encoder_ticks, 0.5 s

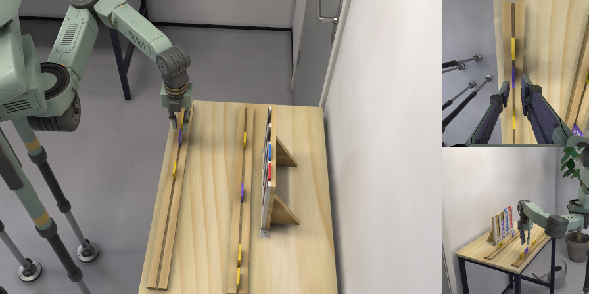R joints -69 102 79 136 74 88 -135, 552 -9 95, 0 0 -100, 92 -39 0, 20. Torso joints 618. Base. Camera 368 -939 1156, 20 59 -78, 95 -32 0
1267,3213,2949,3594,2887,3052,509,20,618,0,0,2048

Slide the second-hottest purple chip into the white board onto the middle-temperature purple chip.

1261,3203,2977,3607,2914,3040,507,20,618,0,0,2048
